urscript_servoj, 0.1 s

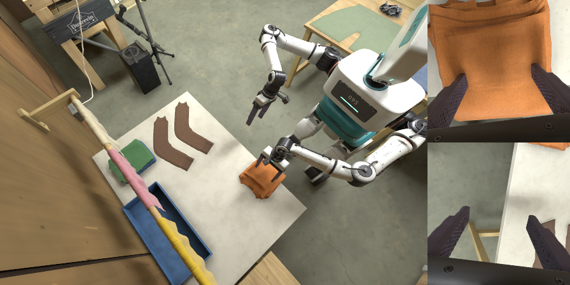R joints 106 59 -93 119 -94 83 -37, 474 -235 162, 35 4 -94, 93 13 35, 90. L joints 87 5 -94 69 77 -82 76, 561 1 26, 21 4 -98, 18 -98 0, 100. Torso joints 282. Base. Camera 943 165 1152, -20 -37 -91, -84 54 -4
servoj([1.8452, 1.0242, -1.6279, 2.0717, -1.6435, 1.4452, -0.6486]) # right
rq_move(75) # right
servoj([1.5111, 0.0936, -1.6423, 1.2074, 1.3361, -1.4252, 1.3259]) # left
rq_move(55) # left
set_torso([0.282])
set_base([0.000, 0.000, 0.0000])

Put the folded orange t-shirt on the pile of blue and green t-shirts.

servoj([1.8447, 1.0226, -1.6282, 2.0686, -1.6422, 1.4455, -0.6501]) # right
servoj([1.5097, 0.0930, -1.6416, 1.2031, 1.3381, -1.4243, 1.3228]) # left
set_base([-0.004, 0.000, 0.0001])
